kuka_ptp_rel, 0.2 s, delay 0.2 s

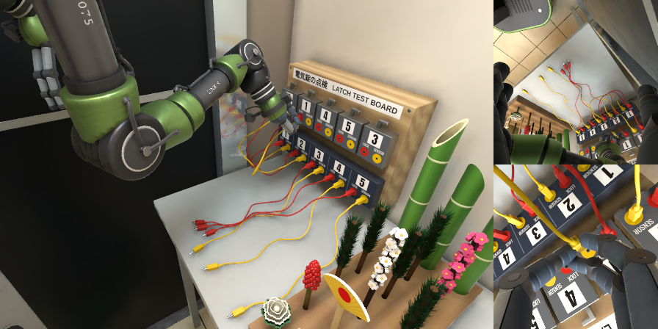R joints 35 -3 107 -35 -93 -26, 419 -573 1027, 46 -59 -66, 87 16 47, 0, tips 0 -8 145, 12 12 147, -12 -2 142. L joints -60 -2 140 -25 -94 -144, 309 -91 1183, 8 -21 -97, 96 -26 14, 126, tips 0 75 145, 12 -74 147, -12 -74 147. Torso joints 797. Base. Camera -282 -404 1370, 83 -4 -56, -5 -100 0

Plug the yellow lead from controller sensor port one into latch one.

R: PTP_REL {A1 0.32, A2 0.70, A3 -0.74, A4 0.08, A5 0.22, A6 -0.23}
L: PTP_REL {A1 -0.07, A2 -0.03, A3 0.05, A4 -0.06, A5 -0.02, A6 0.03}
